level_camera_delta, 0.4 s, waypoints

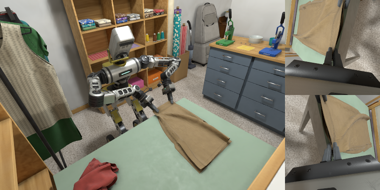R 48 727 842, 68 66 -32, 43 -71 -56, 7. L 163 726 931, 13 66 -74, -43 71 56, 6. Base. Camera 1523, -4 57 82, 100 7 0

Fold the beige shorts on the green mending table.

R494462507509500507499 L495462508509500507499 B500500500
